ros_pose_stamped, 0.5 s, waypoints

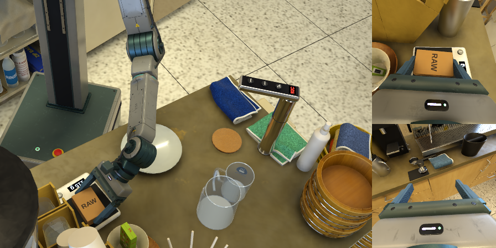R 700 -251 168, 77 39 -50, 44 -90 -2, 110. L 687 343 44, 53 -53 -66, -71 -71 0, 90. Camera 1280 550 1214, -63 1 -78, -15 98 13
right_pose: {position: {x: 0.7004, y: -0.2510, z: 0.1683}, orientation: {x: -0.844, y: -0.191, z: -0.485, w: 0.122}}
right_gripper: {position: 0.1100}
left_pose: {position: {x: 0.6874, y: 0.3426, z: 0.0444}, orientation: {x: 0.842, y: -0.348, z: 0.381, w: 0.158}}
left_gripper: {position: 0.0903}

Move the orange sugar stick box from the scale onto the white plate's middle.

right_pose: {position: {x: 0.7003, y: -0.2507, z: 0.1683}, orientation: {x: -0.844, y: -0.191, z: -0.485, w: 0.122}}
left_pose: {position: {x: 0.6866, y: 0.3432, z: 0.0561}, orientation: {x: 0.843, y: -0.347, z: 0.381, w: 0.155}}
left_gripper: {position: 0.0880}
